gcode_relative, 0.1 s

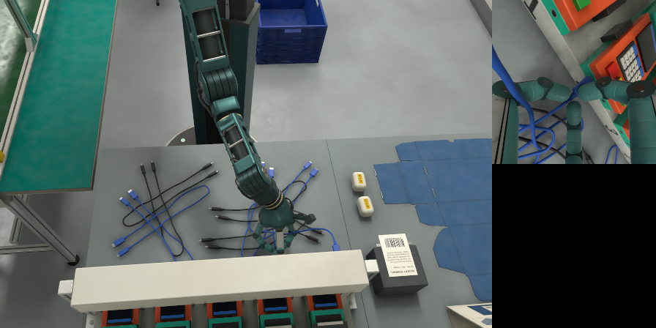R 507 421 48, 57 27 -77, 72 -62 31, 13, tips 0 -14 136, 13 7 136, -13 8 136. Base. Camera 887 429 1086, -50 -15 -85, -35 94 4

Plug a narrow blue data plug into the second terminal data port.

G91 G1 X0.0 Y0.0 Z0.0 A0.0 B0.0 C0.0 S6.0
M100 (thumb) 0.0 1.5 -0.1
M100 (index) -1.6 -0.9 0.0
M100 (middle) 1.5 -0.8 0.0
